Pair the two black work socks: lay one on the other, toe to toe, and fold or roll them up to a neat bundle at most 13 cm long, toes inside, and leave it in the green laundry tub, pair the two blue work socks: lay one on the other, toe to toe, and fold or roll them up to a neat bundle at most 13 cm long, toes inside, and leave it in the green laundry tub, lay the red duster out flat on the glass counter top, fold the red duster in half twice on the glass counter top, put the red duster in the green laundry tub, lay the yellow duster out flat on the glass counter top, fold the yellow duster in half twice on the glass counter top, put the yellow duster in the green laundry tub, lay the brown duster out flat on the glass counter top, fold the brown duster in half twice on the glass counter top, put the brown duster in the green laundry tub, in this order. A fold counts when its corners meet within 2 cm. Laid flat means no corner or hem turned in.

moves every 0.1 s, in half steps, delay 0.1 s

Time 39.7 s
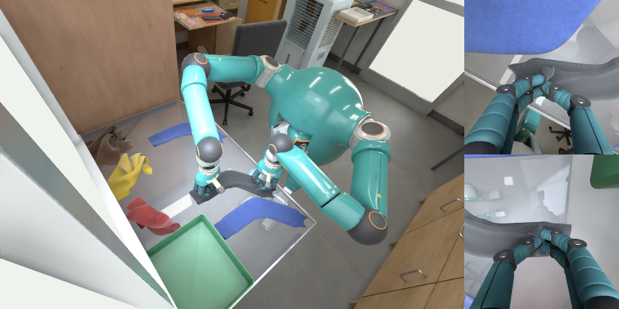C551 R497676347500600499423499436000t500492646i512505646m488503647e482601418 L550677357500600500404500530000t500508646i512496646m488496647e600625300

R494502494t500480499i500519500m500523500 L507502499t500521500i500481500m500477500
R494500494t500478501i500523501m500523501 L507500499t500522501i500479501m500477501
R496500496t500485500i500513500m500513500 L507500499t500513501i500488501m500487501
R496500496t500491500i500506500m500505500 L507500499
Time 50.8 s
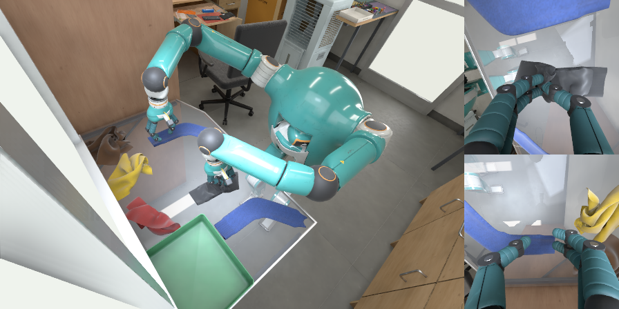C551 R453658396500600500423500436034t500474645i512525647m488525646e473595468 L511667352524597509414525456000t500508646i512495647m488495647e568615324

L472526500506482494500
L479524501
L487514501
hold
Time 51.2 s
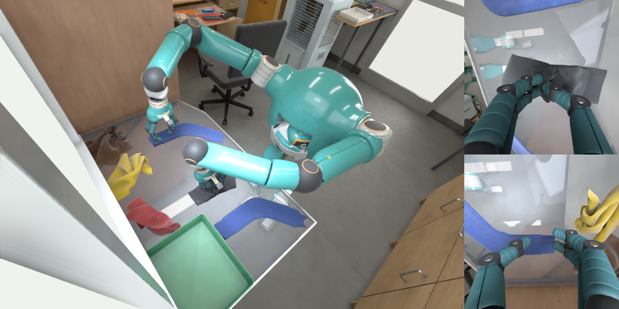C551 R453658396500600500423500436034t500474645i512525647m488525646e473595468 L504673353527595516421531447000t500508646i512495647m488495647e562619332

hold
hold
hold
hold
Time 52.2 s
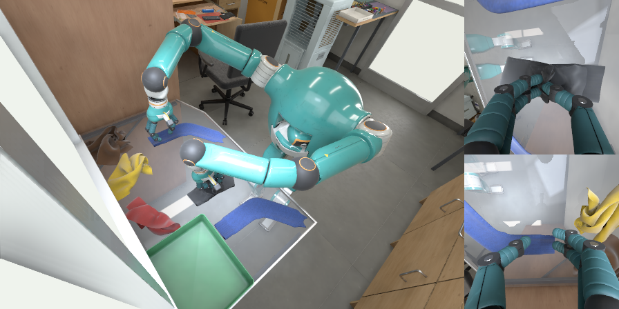C551 R453658396500600500423500436034t500474645i512525647m488525646e473595468 L503673352527595516421531447001t500510644i512492645m488492645e561619333

L493500496i500483501m500483501
L494498494t500506500i500491500m500492500
L494498494t500501500i500497500
L494500497
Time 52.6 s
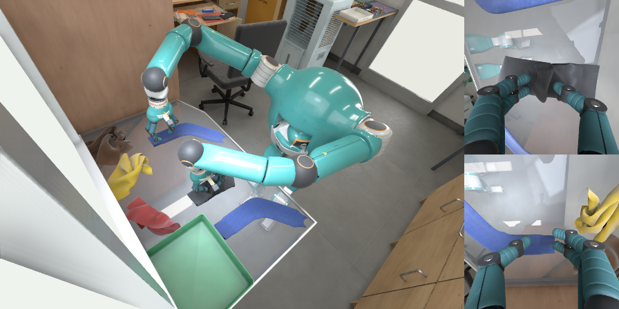C551 R453658396500600500423500436034t500474645i512525647m488525646e473595468 L502673351527595516421531447037t500528645i512474646m488474646e560619334

L494500497
L494500497
L494500497
L497500497
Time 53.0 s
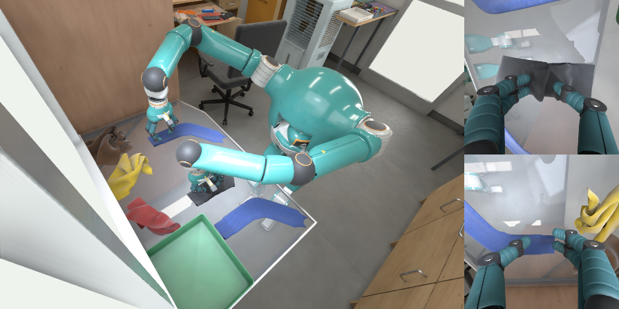C551 R453658396500600500423500436034t500474645i512525647m488525646e473595468 L500673351527595516421531447037t500527645i512474646m488474646e559619336

hold
hold
hold
L496486496493496510500t500498500i500501500m500501500
L491472492487492518500t500493498i500504499m500505499
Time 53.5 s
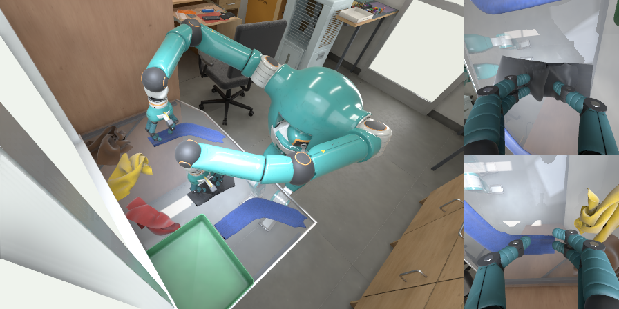C551 R453658396500600500423500436034t500474645i512525647m488525646e473595468 L500673350526595515421530446036t500527645i512474646m488474646e559619337

L487472487487492521500t500498500i500501500m500501500
L482482485490492518500t500493498i500505499m500505499
L479490482490494516500t500500501i500500501m500500501
L477496480490494516500t500503501
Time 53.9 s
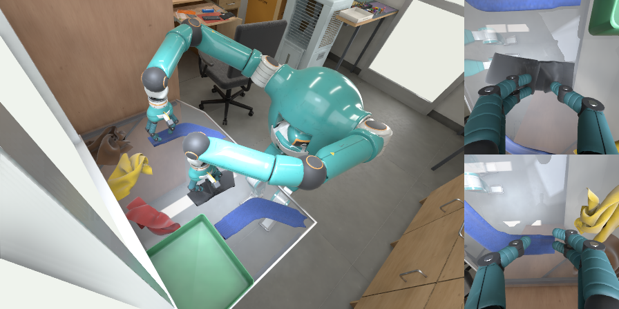C551 R453658396500600500423500436034t500474645i512525647m488525646e473595468 L496668347511599507421513440027t500521644i512477646m488477646e563614331

L477496480490494516500
L479496482492494514500
L487498490494496509500t500501500
hold
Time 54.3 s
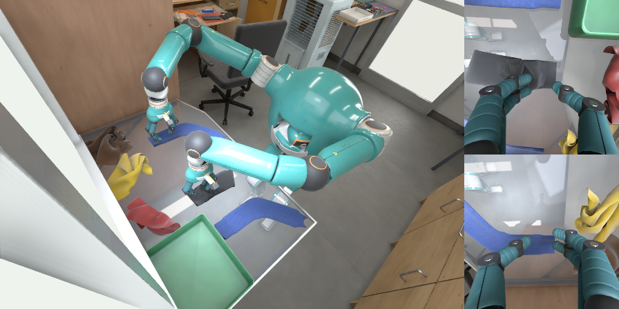C551 R453658396500600500423500436034t500474645i512525647m488525646e473595468 L492667343501600501423501436032t500525645i512476647m488476647e564612329

hold
hold
L497510500
L496522499501498499500
L496528499503496497500
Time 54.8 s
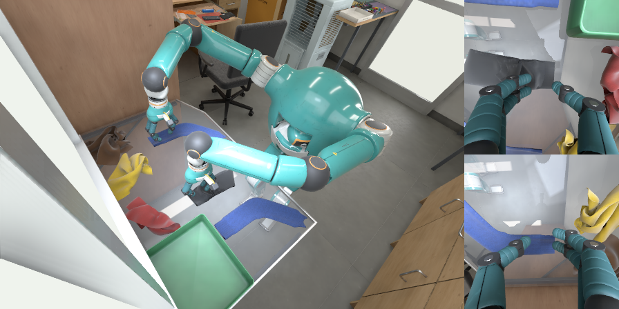C551 R453658396500600500423500436034t500474645i512525647m488525646e473595468 L491668343501600500424501436032t500525645i512476647m488476647e565613329

L496526499
L494526500501498499500
L494524500501496499500
L497522500
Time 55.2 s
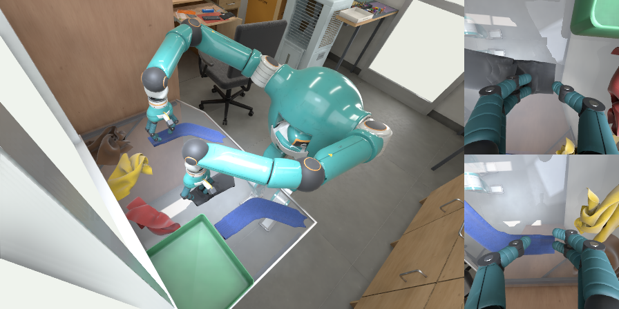C551 R453658396500600500423500436034t500474645i512525647m488525646e473595468 L490674343502600502425503434032t500525645i512476647m488476647e563616331

L500518500
L500514500
L500512500
L500510500
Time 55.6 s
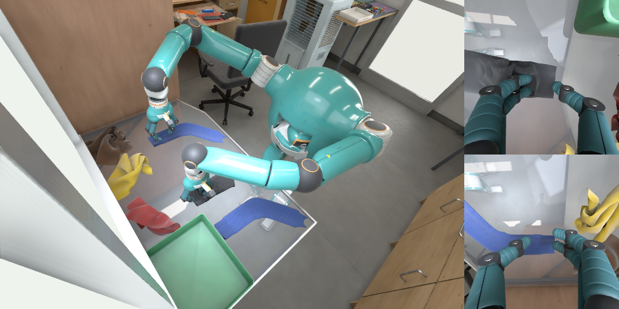C551 R453658396500600500423500436034t500474645i512525647m488525646e473595468 L490677343502600502426503433032t500525645i512476647m488476647e563618331

hold
Lm500499500
hold
L500508500500500500500t500496500i500503500m500503500
L501506501t500495500i500504500
R499500499 L503506503m500504500
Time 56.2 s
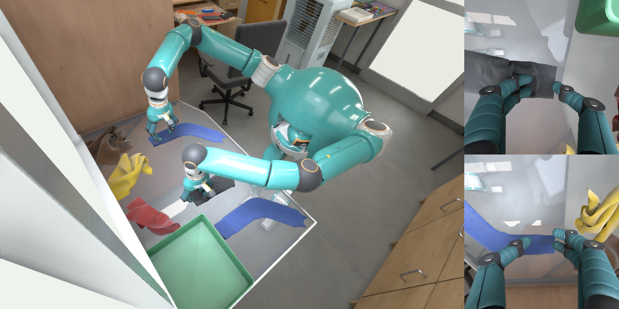C551 R453658396500600500423500436034t500474645i512525647m488525646e473595468 L490677343503600503426504433028t500523645i512478646m488478646e563618331

L504506501t500495500i500504501m500503501
L504506501t500495500i500503501m500503501
L503506503t500495500i500503501m500503501
L504506501t500495500i500504500m500504500
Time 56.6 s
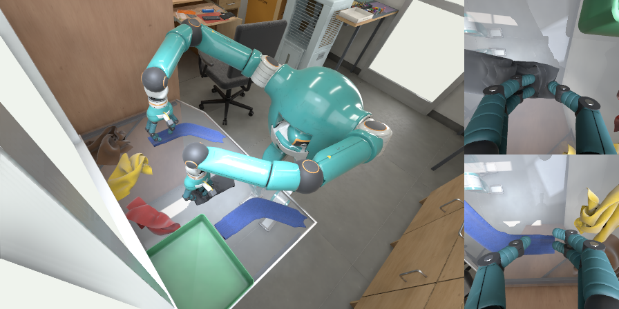C551 R453658396500600500423500436034t500474645i512525647m488525646e473595468 L491677344503600503426504433018t500517645i512483646m488482646e563618330

L504506501t500495500i500504500m500504500
L504506501t500495500i500504500m500504500
L506506503t500495500i500503501m500503501
L506506503t500495500i500503501m500503501
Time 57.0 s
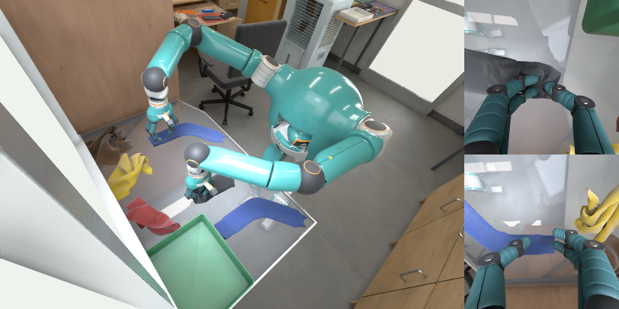C551 R453658396500600500423500436034t500474645i512525647m488525646e473595468 L492677344502600503426504433007t500511645i512487646m488487646e564618329

L504506501t500495500i500503501m500503501
L504506501t500495500i500504501m500504501
Lt500495500i500504501m500504501
Lt500494499i500504500m500505500
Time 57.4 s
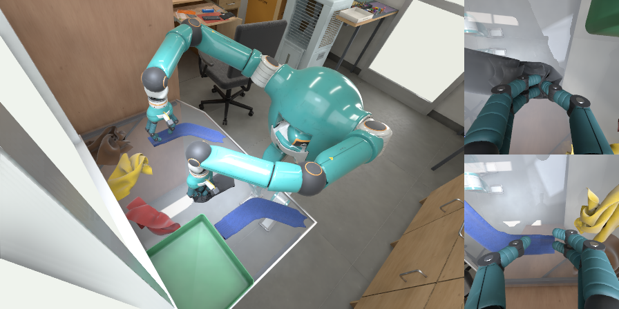C551 R453658396500600500423500436034t500474645i512525647m488525646e473595468 L493677345502600502426503433000t500507646i512492647m488492647e565618328

Lt500498499i500505500m500506500
Li500506500m500502500
Lt500491496i500505498m500505498
Lt500482491i500510494m500511494
Lt500474486i500516491m500517491
Lt500473484i500518490m500519490
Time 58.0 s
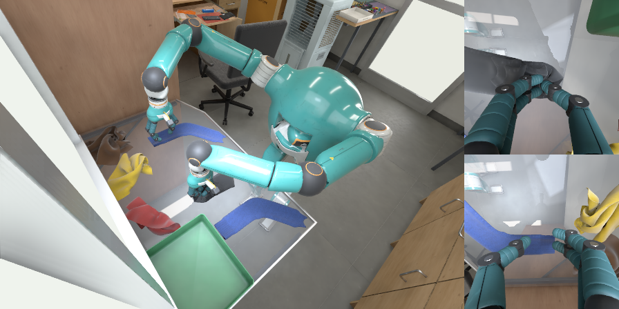C551 R453658396500600500423500436034t500474645i512525647m488525646e473595468 L493677345502600503426503433000t500507646i512494646m488494647e565618328

Lt500474485i500518491
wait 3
L503498500
L504488501
L507478504
L509472506
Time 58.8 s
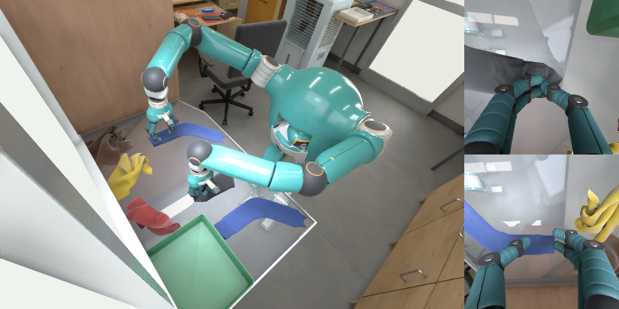C551 R453658396500600500423500436034t500474645i512525647m488525646e473595468 L493675345502600502426503433000t500505646i512494646m488494647e565617328

L511470508
L511470511
L509480508
hold
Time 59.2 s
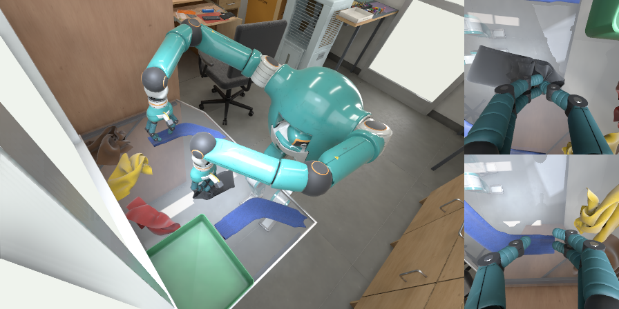C551 R453658396500600500423500436034t500474645i512525647m488525646e473595468 L495670347502600502426503433000t500505646i512494646m488494647e566614326

hold
hold
hold
hold
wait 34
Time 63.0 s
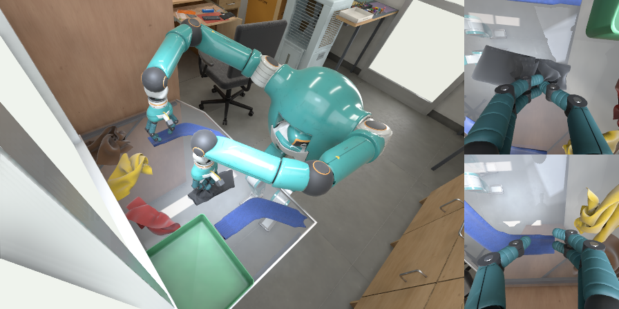C551 R453658396500600500423500436034t500474645i512525647m488525646e473595468 L496669347502600502426503433000t500504646i512494646m488494647e566613326

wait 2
L491502492
L484504484
L479510482t500477486
L477514480
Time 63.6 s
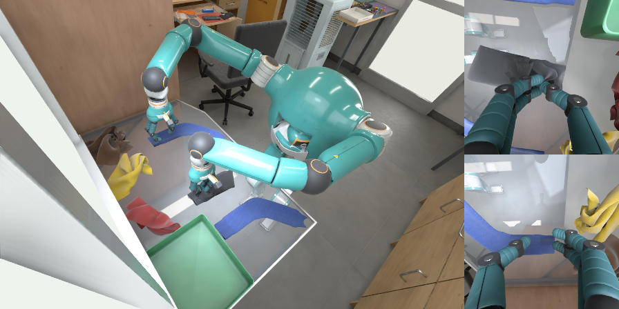C551 R453658396500600500423500436034t500474645i512525647m488525646e473595468 L493669345503600503426504433000t500504646i512494646m488494647e566614327

L480518483
L482520485
L486520489
L490518493
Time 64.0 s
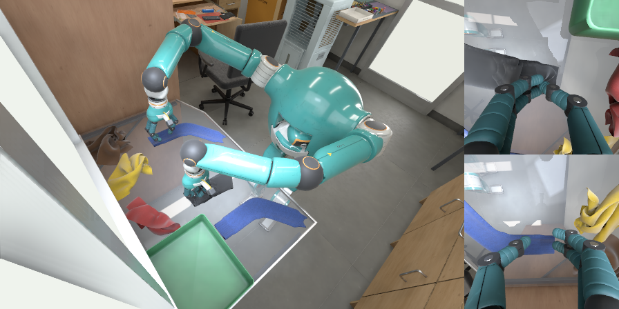C551 R453658396500600500423500436034t500474645i512525647m488525646e473595468 L489673342503600503426504433000t500504646i512494646m488494647e563616331

L496510496
L497504497
hold
hold
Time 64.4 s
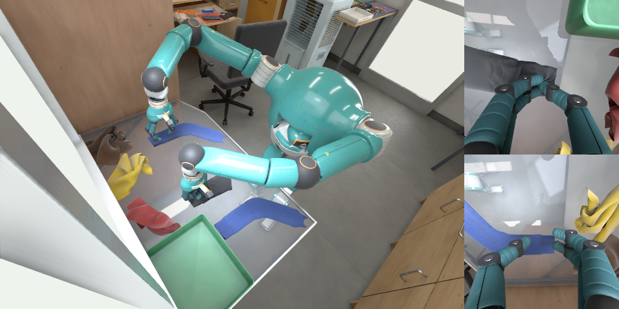C551 R453658396500600500423500436034t500474645i512525647m488525646e473595468 L488675341503600502426504433000t500504646i512494646m488494647e561617333

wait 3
Lt500481488i500514493m500515492
Lt500498496i500499498m500500497
Lt500518500i500483500m500484500
Lt500520501i500481501m500478501
Lt500525501i500478501m500479501
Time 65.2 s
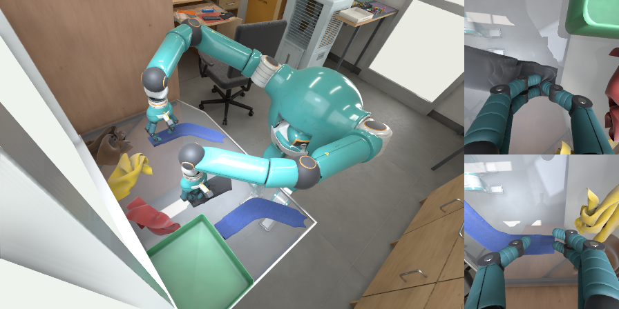C551 R453658396500600500423500436034t500474645i512525647m488525646e473595468 L488675341502600502426503433018t500517645i512482646m488482646e561617333

Lt500514500i500488500m500489500
Lt500506500
Li500499500
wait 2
L501498501
L501496501
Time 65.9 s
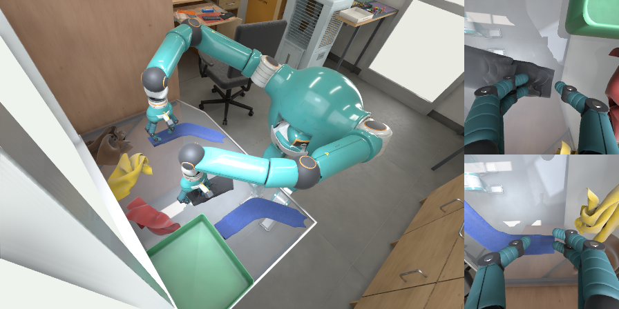C551 R453658396500600500423500436034t500474645i512525647m488525646e473595468 L488675341502600502426503433042t500530646i512471646m488471646e561617333

L501492501
L503492503
L503490503
L506490503
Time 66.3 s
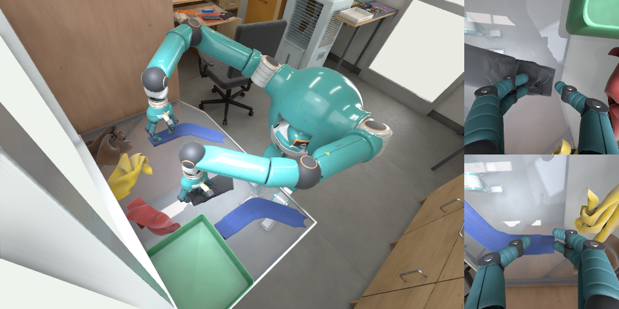C551 R453658396500600500423500436034t500474645i512525647m488525646e473595468 L489674341502600502426503433042t500530646i512471646m488471646e562617333

L507490504
L507492504
L507494507
L507496507
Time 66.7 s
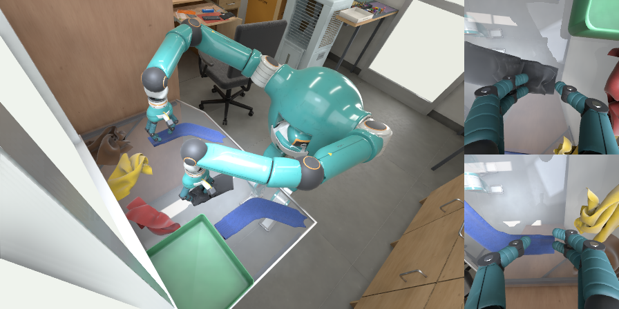C551 R453658396500600500423500436034t500474645i512525647m488525646e473595468 L490672342502600502426503433042t500530646i512471646m488471646e563616331

L507498507
L507500504
L506500503
L503500503
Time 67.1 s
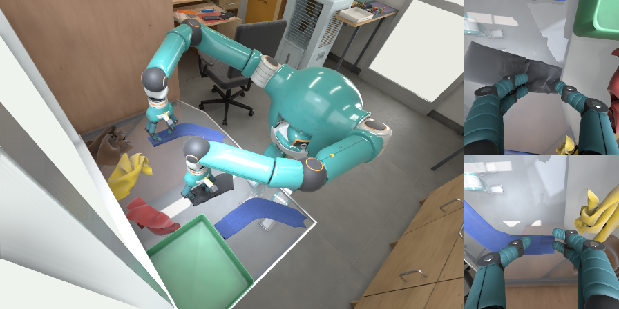C551 R453658396500600500423500436034t500474645i512525647m488525646e473595468 L491671344502600502426503433042t500530646i512471646m488471646e564615330

hold
hold
hold
L497516500497508503500
L496528501496514504500
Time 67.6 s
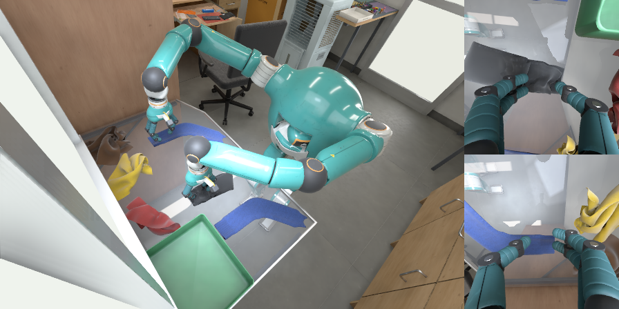C551 R453658396500600500423500436034t500474645i512525647m488525646e473595468 L492671344502600502426503433042t500530646i512471646m488471646e564615329

L499524501497512503500
L499514501
L500508500
L501508501
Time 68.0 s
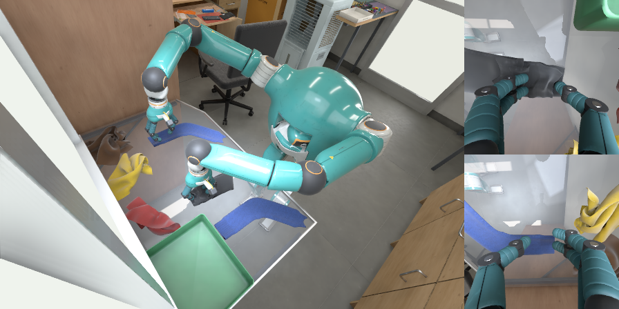C551 R453658396500600500423500436034t500474645i512525647m488525646e473595468 L491676344501600500421501439042t500530646i512471646m488471646e564617329

L501508501
L500508500
L500508500
Li500499501
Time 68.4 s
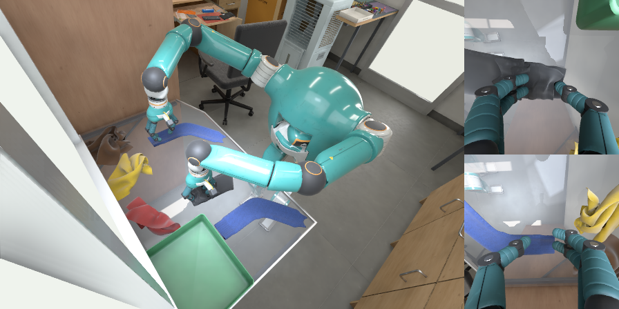C551 R453658396500600500423500436034t500474645i512525647m488525646e473595468 L491677344501600500421501439042t500530646i512472646m488471646e564618329

hold
Li500498502
Lt500495500i500502501m500504500
L501506501i500504501
Lt500495500m500504501
L503506500t500495500i500504501m500504501
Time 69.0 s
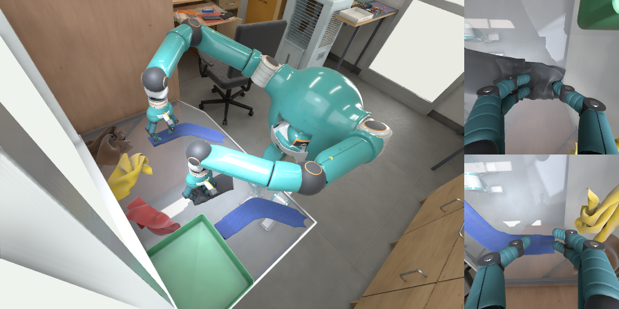C551 R453658396500600500423500436034t500474645i512525647m488525646e473595468 L492677345501600500421501439035t500526646i512475646m488474646e564618329

L504506501t500495500i500504500m500505500
Lt500495500i500504501m500506500
L501506501t500495500i500504501m500506500
L503506503t500495500i500504501m500506500
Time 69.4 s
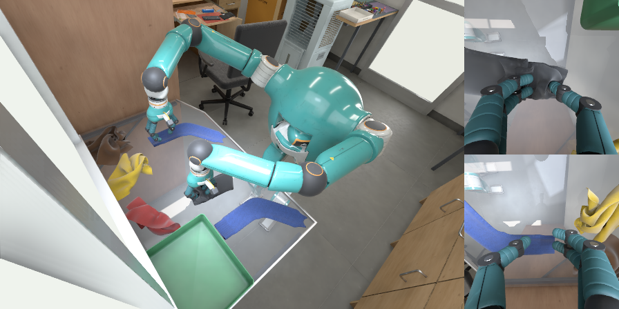C551 R453658396500600500423500436034t500474645i512525647m488525646e473595468 L492677345501600500421501439023t500519646i512480646m488480647e565618328

L504506501t500495500i500504501m500506500
L503506500t500495500i500504501m500506500
L503506500t500495500i500504501m500506500
L503508503t500495499i500505500m500506499
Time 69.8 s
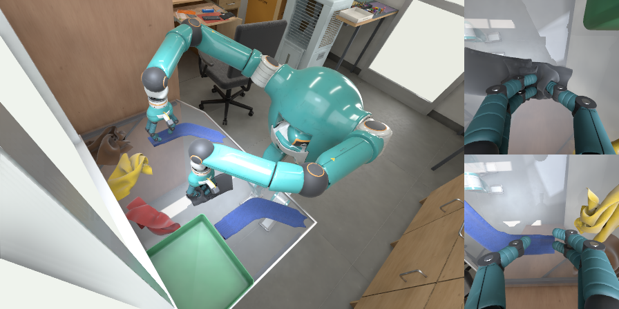C551 R453658396500600500423500436034t500474645i512525647m488525646e473595468 L493677346501600500421501439010t500513646i512486646m488486647e565618327

L503508503t500494500i500505500m500506499
L501506501t500495500i500504501m500506500
L503506500t500495500i500504501m500505500
L503506500t500494500i500504501m500506500
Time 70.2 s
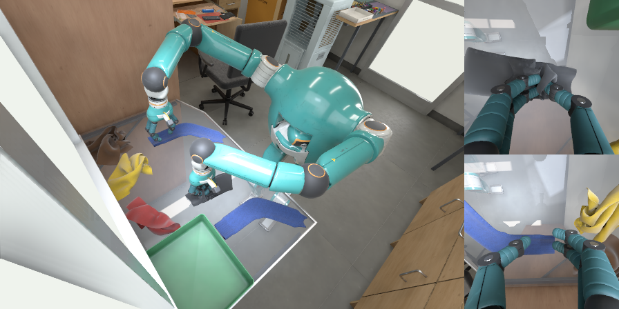C551 R453658396500600500423500436034t500474645i512525647m488525646e473595468 L494677346501600500421501439002t500509646i512491646m488491647e566618327

L501508501t500493499i500505500m500507499
Lt500498499i500501500m500507499
L500508500t500492496i500504498m500506497
Lt500482491i500511495m500513494
Lt500474486i500517492m500518490
Lt500473484i500519491m500520489
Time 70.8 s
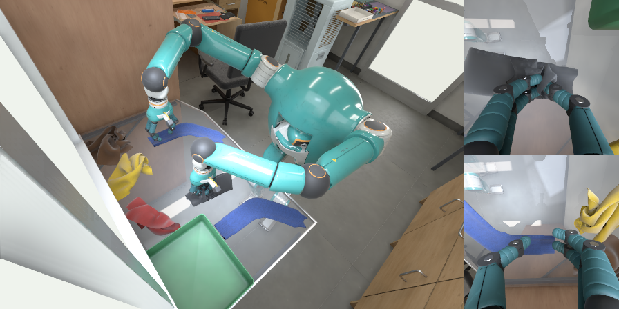C551 R453658396500600500423500436034t500474645i512525647m488525646e473595468 L494677347501600500421501439000t500508647i512493646m488494647e566617326

hold
Lt500474485
Lm500520490
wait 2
L501496501
L504486501
L506478503
L507472504
